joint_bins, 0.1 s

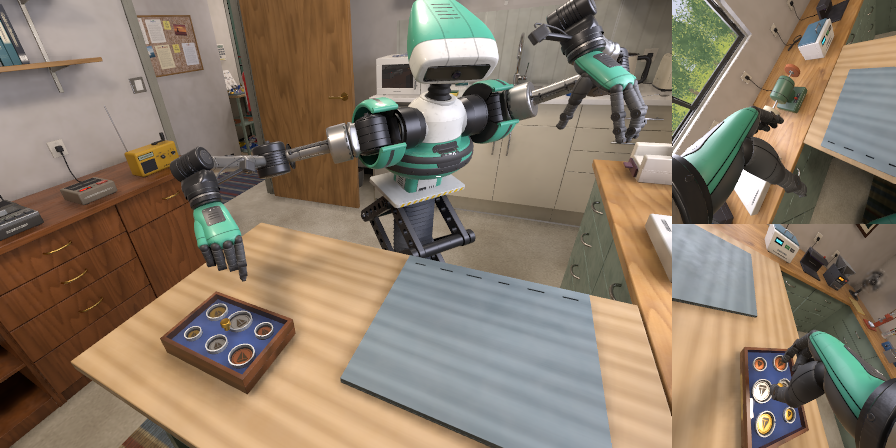R joints 125 116 -91 84 102 -80 -38, 317 -665 169, 2 3 -100, 99 11 2, 25, tips 15 19 124, 15 75 125, 7 44 74, -10 40 66, -22 40 59. L joints 124 27 -73 98 79 -102 68, 493 27 363, 0 0 -100, -100 0 0, 96, tips 15 12 123, 21 -106 124, 4 -106 125, -13 -107 122, -28 -104 102. Torso joints 197. Base. Camera 905 -671 564, -81 31 -49, 39 92 -8

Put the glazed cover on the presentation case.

done
